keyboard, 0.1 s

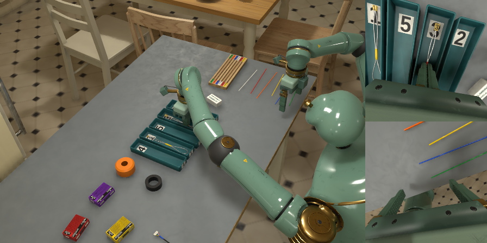R 339 981 1105, 0 100 0, 64 0 77, 110. L -47 1014 1040, -8 100 4, 51 0 86, 1. Camera 1032, -4 70 72, 100 6 0

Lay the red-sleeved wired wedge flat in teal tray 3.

L> x1
